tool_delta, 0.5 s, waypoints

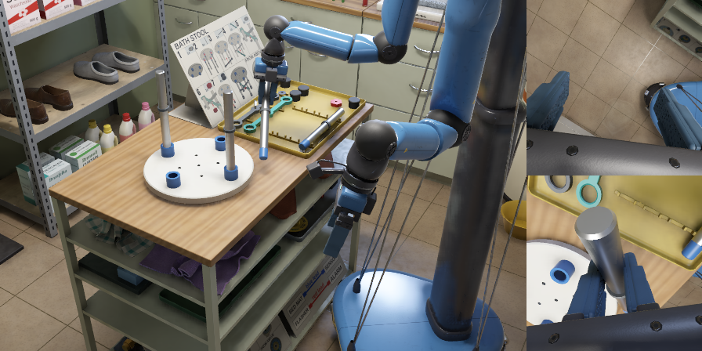R 3 890 1733, -14 99 -2, 99 14 4, 24. L 137 816 996, -30 95 -7, 17 12 98, 94. Base. Camera 1047, 0 56 83, 100 1 0

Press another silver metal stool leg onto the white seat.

R423382457493539452476 L500500500500500500500 B500500500
